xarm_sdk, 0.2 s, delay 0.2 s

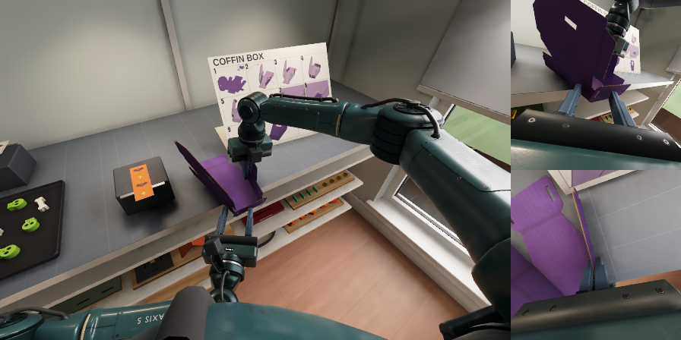R 566 -112 854, -2 11 -99, 15 -98 -11, 1. L 433 -58 859, 94 -33 0, -33 -94 2, 51. Base. Head -14 43. Camera 109 -20 1307, 71 -18 -68, -25 -97 0
right.set_servo_cartesian([565.6, -112.2, 854.0, -173.9, 0.1, 8.5])
right.set_gripper_position(8)
left.set_servo_cartesian([432.6, -57.7, 859.2, 86.7, -88.9, 74.2])
left.set_gripper_position(392)
base.move(0.0, 0.0, 0.0)
head.move(-14.3, 43.1)

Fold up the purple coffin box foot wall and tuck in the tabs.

right.set_servo_cartesian([563.3, -114.8, 851.8, -168.5, -0.1, 9.5])
right.set_gripper_position(0)
left.set_servo_cartesian([436.3, -59.2, 859.1, 85.5, -88.8, 76.1])
left.set_gripper_position(388)
base.move(0.2, 0.0, 0.0)
head.move(-14.2, 43.0)
